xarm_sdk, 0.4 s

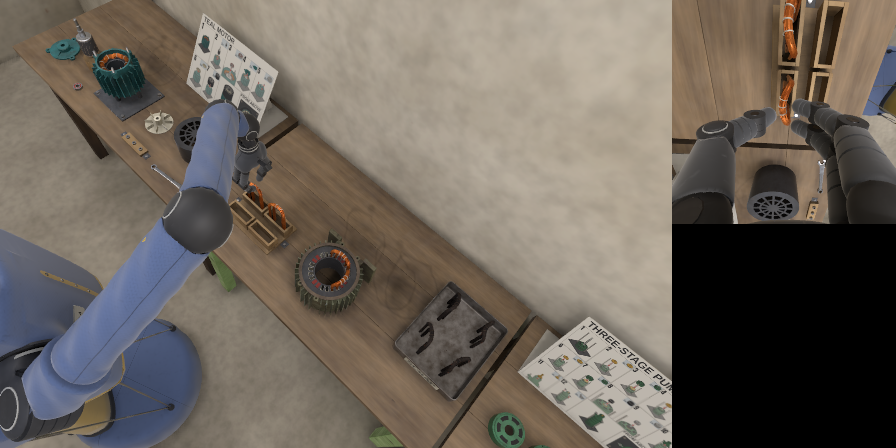R 727 208 164, 0 -1 -100, -95 -32 0, 20, tips 0 -22 177, 15 20 178, -15 21 178. Base. Camera 515 -570 1360, 28 38 -88, 88 -46 8
arm.set_servo_cartesian([727.5, 207.6, 164.1, 179.8, -0.3, -71.1])
arm.set_gripper_position(110)
arm.move_thumb(0.0, -21.9, 176.6)
arm.move_index(15.2, 19.9, 178.2)
arm.move_middle(-15.2, 20.6, 178.1)
base.move(0.0, 0.0, 0.0)

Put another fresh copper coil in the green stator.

arm.set_servo_cartesian([727.3, 207.2, 161.2, 180.0, -0.1, -71.3])
arm.set_gripper_position(107)
arm.move_thumb(0.0, -21.5, 176.7)
arm.move_index(15.2, 20.1, 178.1)
arm.move_middle(-15.2, 19.9, 178.0)
base.move(-0.1, 0.1, 0.0)
